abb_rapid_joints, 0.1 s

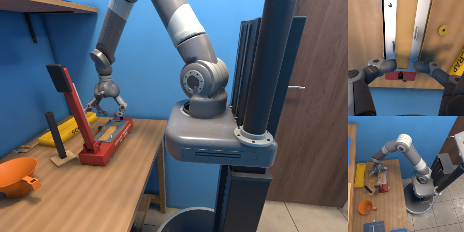R joints 32 28 6 116 -14 40 -36, 501 -213 133, 4 0 -100, 100 4 4, 33, tips 0 -30 158, 30 125 157, 0 26 160, -30 125 157. Torso joints 811. Base. Camera 85 561 511, 11 -90 -43, -99 -12 -1
MoveAbsJ [31.7,27.6,6.4,116.1,-13.9,39.8,-35.7], vmax, fine, tool0;
g_MoveTo 32.6;
Set_thumb [0.0,-29.7,158.0];
Set_index [30.3,124.6,157.0];
Set_middle [0.0,26.2,159.6];
Set_ring [-30.3,124.7,157.0];
Set_torso [811.2];
Set_base [0.0,0.0,0.0];

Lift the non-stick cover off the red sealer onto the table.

MoveAbsJ [28.7,27.2,6.0,117.5,-13.6,39.9,-31.2], vmax, fine, tool0;
g_MoveTo 32.8;
Set_thumb [0.0,-29.3,157.5];
Set_index [30.3,124.1,156.9];
Set_middle [0.0,26.5,159.7];
Set_ring [-30.3,124.6,157.1];
